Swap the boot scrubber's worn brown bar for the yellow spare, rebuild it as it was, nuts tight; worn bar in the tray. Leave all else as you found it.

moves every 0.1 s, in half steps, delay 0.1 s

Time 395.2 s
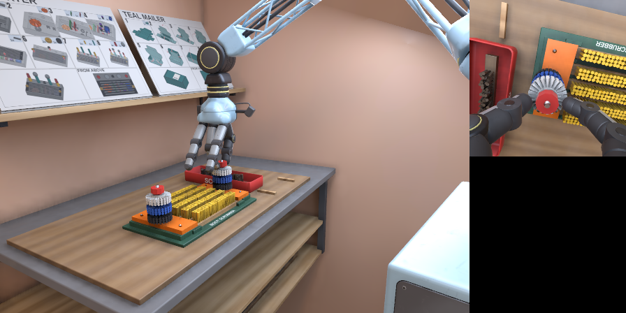C514 R487562494500600500459500409037t500468676i530625657m500529678r470624657e579440446

R501500498500504500500t500505500m500496500
R500500500500508500500m500496500
R500500500500516500500t500505500m500496500
R498500499500528500500t500505500m500496500
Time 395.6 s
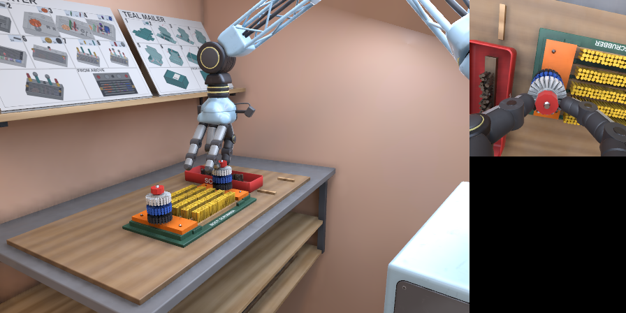C514 R488562494500600500455500411030t500472676i530625657m500525678r470624657e578440446

R498500499500542500500t500500501m500496500e491492491
R500500500500564500500t500499500m500496500
R501500498500584500500m500496500
R501500498501592498500t500504499m500497499
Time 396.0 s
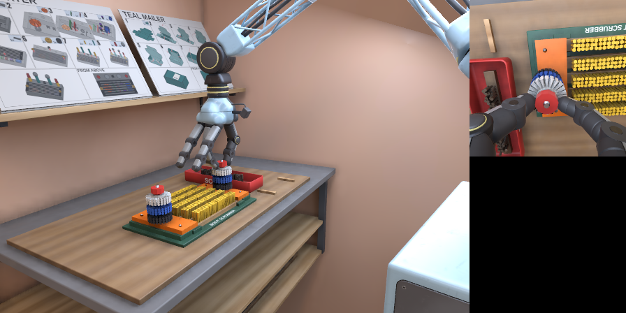C514 R487563494500600500424500435026t500472676i530625657m500522678r470624657e574437442

R500498500501594498500t500511497i500495504m500488496r500496504
R501500503502594501500t500518494i500493506m500479491r500493506e474484475
R500498500502594501500t500520493i500492506m500475489r500493506
R500498500500592500500i500492506r500492506
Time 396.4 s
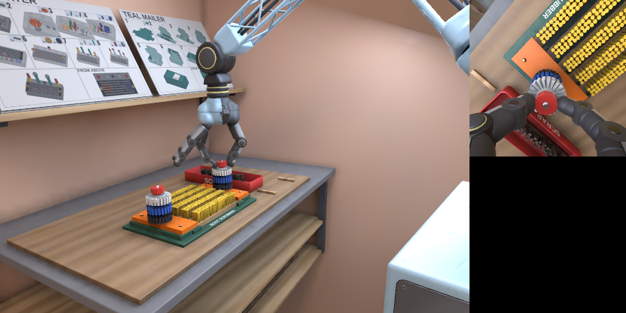C514 R487563494500600500400500490023t500473676i530621660m500521678r470621660e569434438

R498498499500592500500i500492506m500475489r500492506
R500498500503594499500i500492505r500492506
R500498500501594498500i500492505r500492505
R498498499500592500500i500492505r500492505e475492478
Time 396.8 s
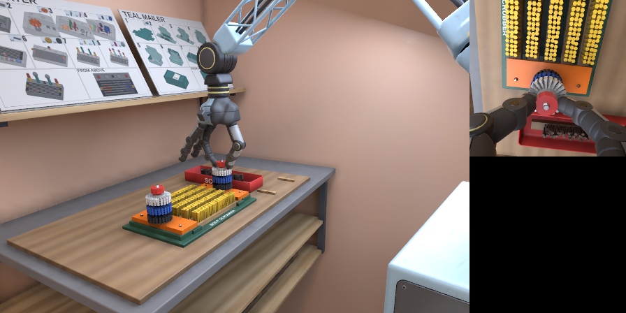C514 R488563494500600500423500564023t500474676i530610668m500520677r470611668e561431431

R499498497502592501500i500492505
R499498497502594501500i500492505r500494503
R498498499500584500500i500491504
R498498499500572500500i500494503r500496502
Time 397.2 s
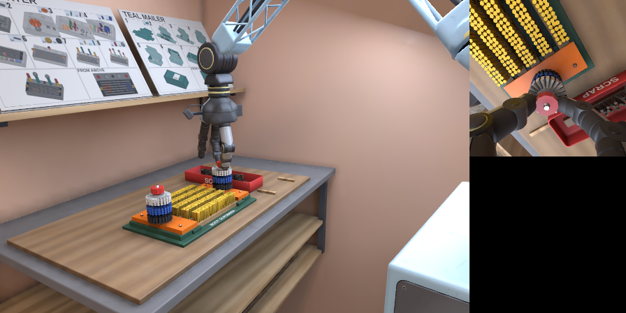C514 R488563494500600500473500596023t500475676i530601673m500521677r470603672e557430427

R498498499501566498500i500496502r500495502
R498496499501566498500e484498486
R498498499500566500500
R498498499502564501500r500497501
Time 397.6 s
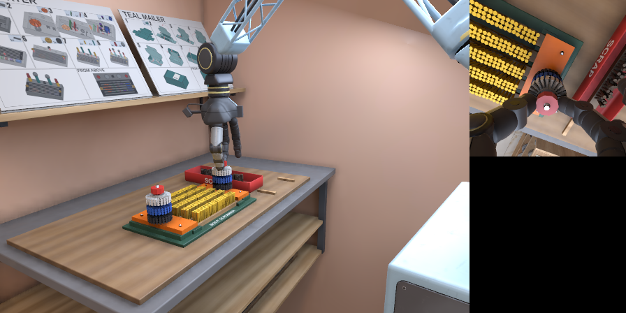C514 R488563494500600500530500595023t500474676i530595676m500521678r470597675e552429423

R496498498502550501500
R500500500500500500500
hold
hold
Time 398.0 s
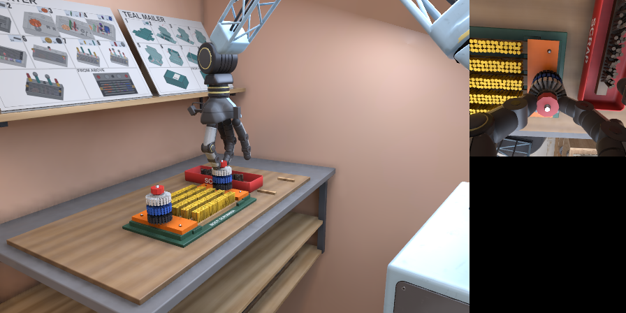C514 R488563494500600500550500587023t500475676i530595676m500522678r470594676e550429421

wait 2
Rt500516494m500475489
Rt500508498m500487496
Rt500499500m500499500
Rm500501500
R503496499
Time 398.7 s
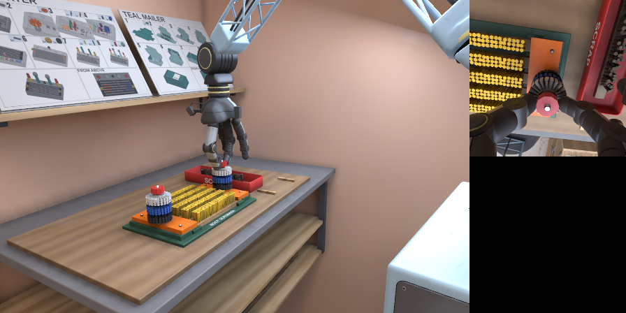C514 R488563494500600500547500588027t500473676i530595676m500524678r470594676e551429422

R503478499t500500499
R503452497t500499500m500501500
R509428491t500495500i500504498m500505500r500504498
R515418481t500492500i500516491m500509500r500515492
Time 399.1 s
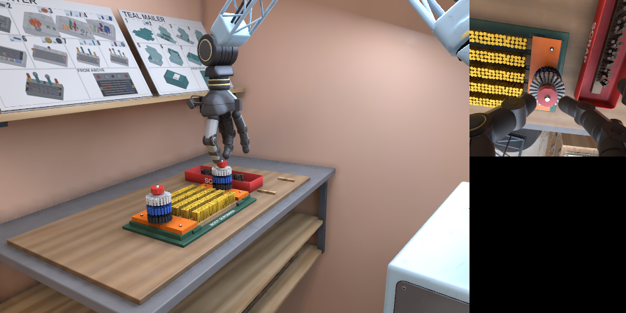C514 R489553493500600500546500589030t500472676i530595676m500525678r470595676e553425418

R526418466t500489500i500519489m500511500r500517491
R536426455t500488500i500519488m500511500r500520488
R543432447t500488500i500514489m500511500r500516489
R545436444t500488500i500510492m500511500r500512491
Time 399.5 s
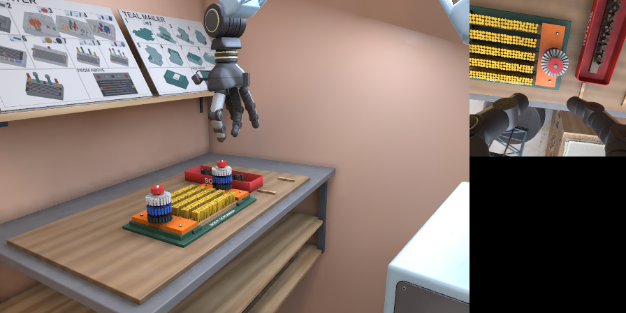C514 R495539486500600500546500589052t500461676i530616664m500537678r470615665e559417409

R546438442t500488500i500507495m500512500
R542442445t500487500i500504497m500512500r500503497
R536454455t500489500m500510500
R526466466t500493500r500501499
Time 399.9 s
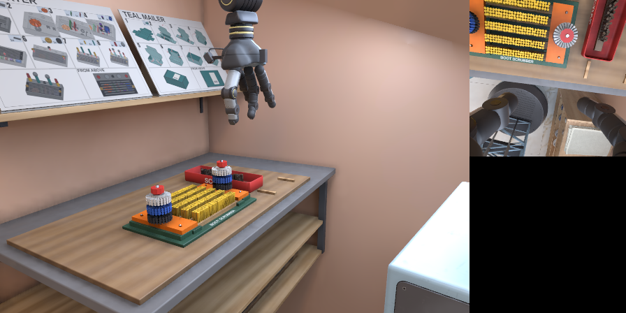C514 R504526474499600501546500589080t500447676i530624657m500551678r470623659e570408394

R514482482i500501499r500504496
R504494495i500502498
hold
hold
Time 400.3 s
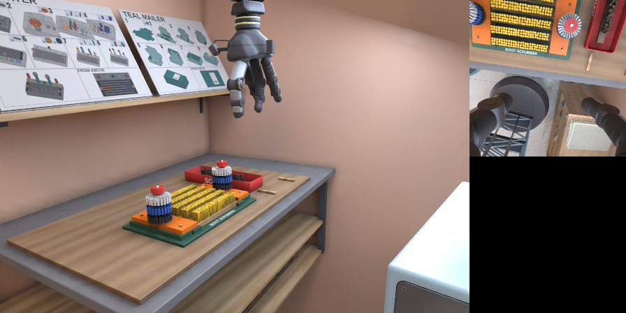C514 R507523471500600500546500589089t500443676i530623659m500555678r470622659e573406389

Rr500503497
hold
Rr500503497
hold
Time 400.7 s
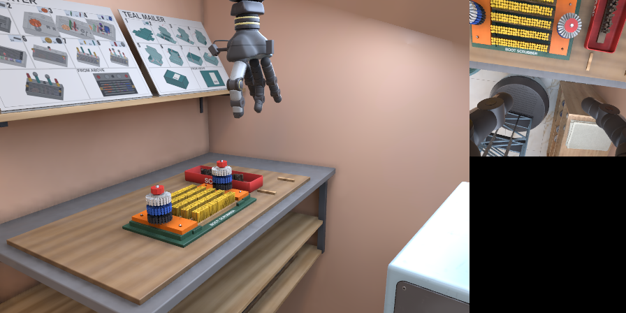C514 R507523471500600500546500589089t500443676i530623659m500555678r470621660e573406389

hold
Rr500503497
hold
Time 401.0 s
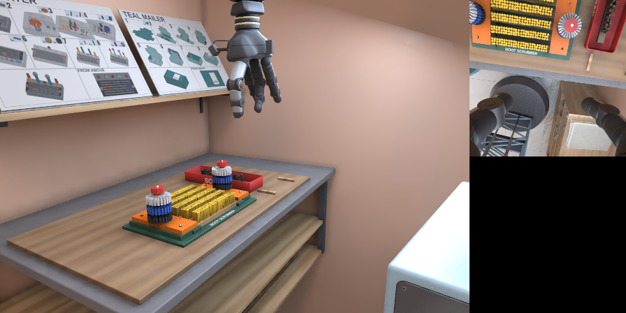C514 R507523471500600500546500589089t500443676i530623659m500555678r470621660e573406389

hold
Rr500503497
hold
Rr500503497
Rr500503497
Rr500503497
Rr500503497
Rr500503497
Rr500504496
hold
Rr500506495
hold
hold
Rr500505496
Rr500505496
Rr500505496
Rr500504496
done
